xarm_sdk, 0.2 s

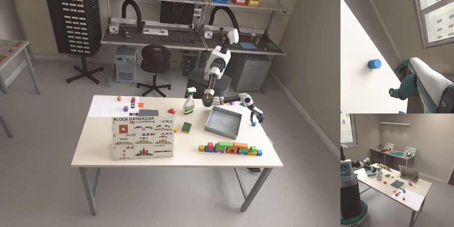R 524 -434 92, 29 -39 -88, 86 51 5, 51, tips 15 13 125, 24 80 126, 6 80 125, -10 41 66, -22 39 59. Base. Camera 364 -2046 1256, -27 72 -63, 90 43 10
arm.set_servo_cartesian([523.7, -433.6, 92.0, 176.7, 28.8, 119.4])
arm.set_gripper_position(456)
arm.move_thumb(14.9, 13.4, 124.6)
arm.move_index(23.6, 79.5, 125.6)
arm.move_middle(6.4, 80.3, 125.1)
arm.move_ring(-10.1, 40.7, 66.2)
arm.move_little(-21.6, 39.0, 59.3)
base.move(0.0, 0.0, 0.0)

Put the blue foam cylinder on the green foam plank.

arm.set_servo_cartesian([521.0, -398.4, 81.2, 178.1, 29.7, 130.1])
arm.set_gripper_position(455)
arm.move_thumb(14.8, 13.6, 124.6)
arm.move_index(24.5, 79.9, 125.4)
arm.move_ring(-10.1, 40.8, 66.3)
arm.move_little(-21.2, 39.2, 58.6)
